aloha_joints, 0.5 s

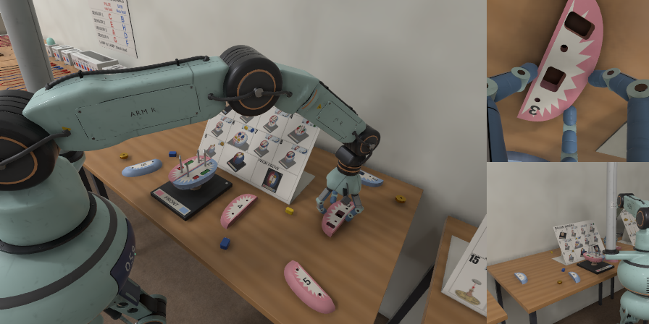R joints -11 70 50 -1 55 -115, 652 132 25, 0 0 -100, -60 80 0, 61, tips 0 -45 146, 27 19 145, -30 21 146. Torso joints 311. Base. Camera 273 -392 598, 14 80 -58, 99 -14 4
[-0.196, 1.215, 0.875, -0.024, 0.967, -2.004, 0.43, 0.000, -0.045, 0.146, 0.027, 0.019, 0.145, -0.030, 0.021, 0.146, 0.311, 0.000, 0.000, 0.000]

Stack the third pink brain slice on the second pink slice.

[-0.223, 0.887, 1.316, -0.029, 0.849, -1.980, 0.32, 0.000, -0.032, 0.144, 0.021, 0.008, 0.142, -0.023, 0.009, 0.143, 0.311, 0.000, 0.000, 0.000]
